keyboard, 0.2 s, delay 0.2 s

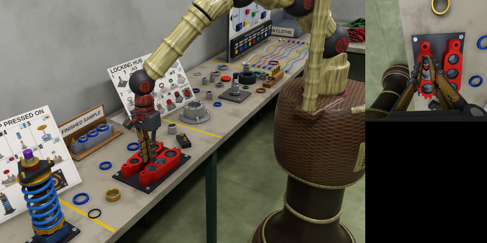R -146 700 1041, 0 100 0, -81 0 59, 16. Base. Camera 799, -2 48 88, 100 5 0

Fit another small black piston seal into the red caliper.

> x4
